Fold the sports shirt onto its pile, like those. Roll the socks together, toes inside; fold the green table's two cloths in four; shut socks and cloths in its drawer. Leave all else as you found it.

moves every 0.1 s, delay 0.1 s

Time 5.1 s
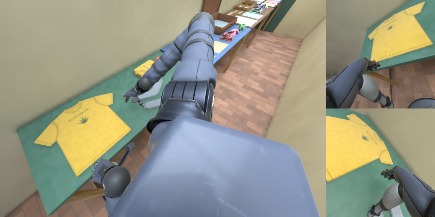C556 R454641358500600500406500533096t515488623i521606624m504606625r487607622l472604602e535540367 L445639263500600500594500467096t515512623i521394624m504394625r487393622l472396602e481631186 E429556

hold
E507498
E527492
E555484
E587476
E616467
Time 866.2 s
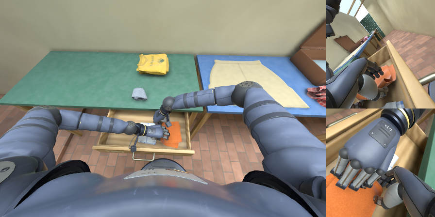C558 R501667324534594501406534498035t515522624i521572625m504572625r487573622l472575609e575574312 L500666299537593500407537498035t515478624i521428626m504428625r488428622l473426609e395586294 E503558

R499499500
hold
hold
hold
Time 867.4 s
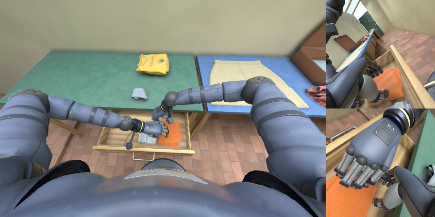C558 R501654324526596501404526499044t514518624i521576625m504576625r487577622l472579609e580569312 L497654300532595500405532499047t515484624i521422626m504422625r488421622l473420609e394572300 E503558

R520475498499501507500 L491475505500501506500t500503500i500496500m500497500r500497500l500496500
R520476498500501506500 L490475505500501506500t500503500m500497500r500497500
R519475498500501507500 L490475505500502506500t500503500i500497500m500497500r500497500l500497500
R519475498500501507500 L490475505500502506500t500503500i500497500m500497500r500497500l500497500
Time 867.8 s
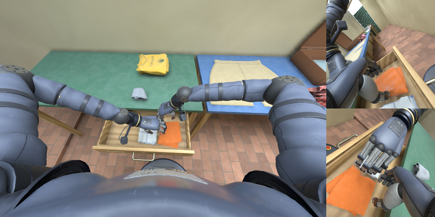C558 R508643323517599500401517500044t514518624i521576625m504576625r487577622l472579609e594564307 L492643302524597500403524500054t514488624i521418626m504419625r488418622l473415609e395554306 E503558

R520476499500501506500 L490476506499501506500t501504500i500497500m500496500r500497500l500497500
R523482499499501505500e527489483 L488480512500501505500t501504500i500497500m500496500r500496500l500499500
R526487500499501503500 L486485518500501504500t500504500i500497500m500496500l500498500
R527490501500501502500 L485488522500501504500t500504500i500496500m500497500r500496500l500499500
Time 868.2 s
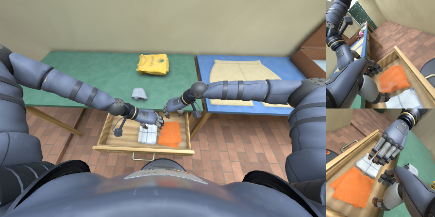C558 R517635323508600500400508502044t514518624i521576625m504576625r487577622l472579609e607560300 L487634306517599500401517502062t515492624i521415626m504414625r488414622l473412609e398537308 E503558

R527491501 L485489523500501503500t500504500i500496500m500496500r500496500l500498500e497484494
R528491500500501502500 L486489523500501503500i500496500l500496499e493489492
R528490500 L485489522500501503500t500504500i500496500m500496500r500496500l500495498
R528490500500501502500 L485488522500501503500m500497500
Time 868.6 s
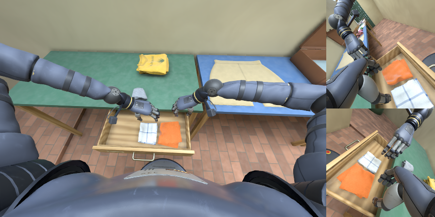C558 R529630323505600500400505503044t514518624i521576625m504576625r487577622l472579609e617557292 L480629316512599500401512503071t515496624i521410626m504410625r488410622l473409608e396530305 E503558

R527490500 L485488522500501503500t500504500i500496500m500496500r500496500l500496498
R527491500499501502500 L486488522500501503500t500503500m500497500l499495498
R527491501 L486488522500501503500t500504500i500496500m500496500r500496499l499494498e493497494
R528491501500501502500 L485488522500500503500t500503500m500497500l499494498e490504493
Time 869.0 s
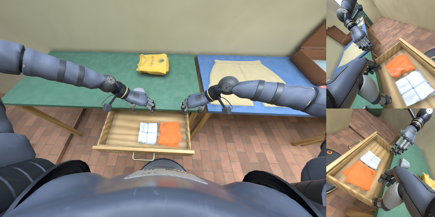C558 R541626323502600500400502504044t514518624i521576625m504576625r487577622l472579609e625556282 L474624325508600499400508505079t515500624i521406626m504406625r487406622l473407608e395526302 E503558

R526491501 L485490521500500503500e491506494
R516494500 L491494513t500501500r500499500
L497498505
hold
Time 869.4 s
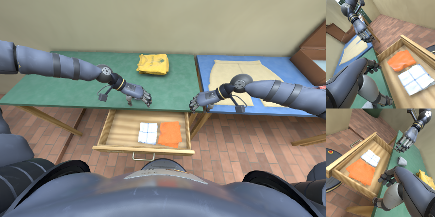C558 R549623324500600500400500505044t514518624i521576625m504576625r487577622l472579609e630555274 L469621332505600499400505505084t515503624i521404626m504404625r487403621l473403606e391527300 E503558

L500500500
hold
hold
R510498493500501500500 L511505492500500499500t500498500m500501500r500503500l500501501e501506503
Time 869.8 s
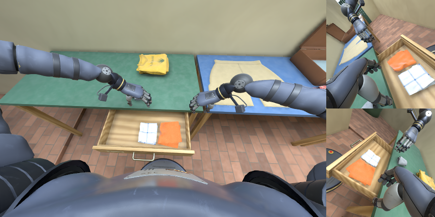C558 R549623324501600500400501505044t514518624i521576625m504576625r487577622l472579609e630555274 L469621332505600499400505505084t515503624i521404626m504404625r487403621l473403606e391527300 E503558

R521495487500502501500 L521510484t500493501i500503500m500502500r500506500l500504502e502512506
R526494485500502501500 L526512480500500498500t500495500i500504500m500505500e504514508
R525494485500502500500 L527510480t500496500i500504500m500505500r500506500e510510511
R524494485 L527511481500500498500i500504500m500505500l500503501e516504514
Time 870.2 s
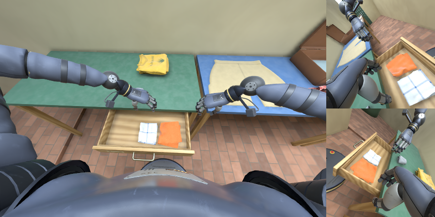C558 R558621319500600500400500507044t514518624i521576625m504576625r487577622l472579609e634553266 L477625326507600499400507505076t515498625i521407626m504407625r487408621l473407608e392531302 E503558

R524494485499502500500 L526512481500500497500t500497500i500504500m500505500r500505500l500503501
R525495485500502500500 L525512481t500497500i500504500m500505500l500504501
R525494485500502500500 L525511480500500498500t500497500i500504500m500505500r500505500l500506501
R524494484 L526511481500500498500t500497500i500504500m500505500r500504500
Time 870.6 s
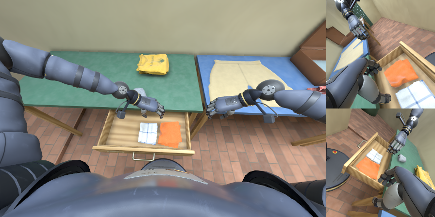C558 R568619312500600500401500510044t514518624i521576625m504576625r487577622l472579609e638552253 L489630318510600499401510505068t515495625i521411626m504413625r488413621l473411609e401532308 E503558

R524494485499502500500 L526512481500500498500t500493500i500504500m500505500r500505500l500505500
R524494485499502500500 L526512481500500498500t500497500i500504500m500505500r500504500l500503500
R523495487500502499500 L524511482500500498500t500497500i500504500m500504500
R514497491 L515506489t500497500i500504500
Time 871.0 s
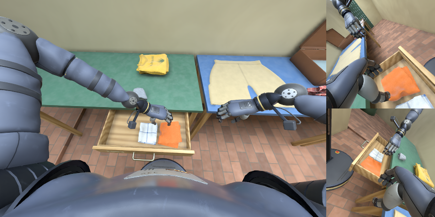C558 R579616306500600500401500513044t514518624i521576625m504576625r487577622l472579609e640550241 L500635310513599499401513505057t515490625i521416626m504419625r488419621l473417609e414532316 E503558

L505502496i500504500
Lt500496500
R499500501 Lm500501500
Lt500492499i500505499m500503499
